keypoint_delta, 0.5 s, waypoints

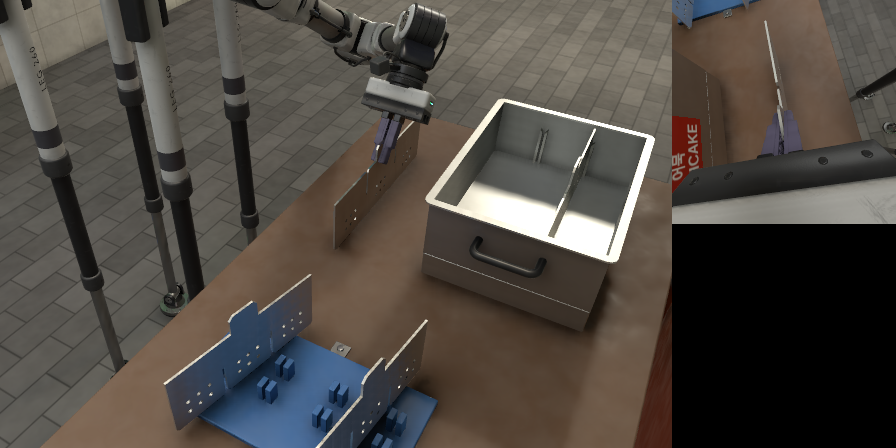R 84 591 904, -30 80 -52, -87 0 49, 3. Base. Camera 688, 1 63 77, 100 -1 0

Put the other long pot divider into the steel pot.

R519363491498501505506501501
